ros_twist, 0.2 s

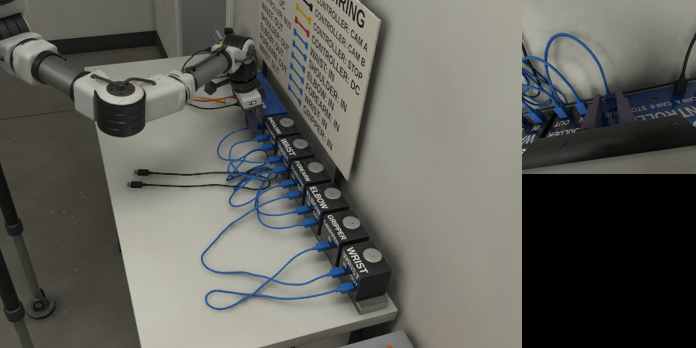R 789 -85 855, 19 0 -98, -1 100 0, 25. Base. Camera 383 -1231 1696, 28 72 -64, 95 -32 6

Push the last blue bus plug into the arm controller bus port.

twist: {linear: {x: -0.001, y: 0.003, z: 0.000}, angular: {x: 0.00, y: 0.00, z: 0.00}}
gripper: {position: 0.031}
cmd_vel: {linear: {x: -0.002, y: 0.000}, angular: {z: 0.00}}
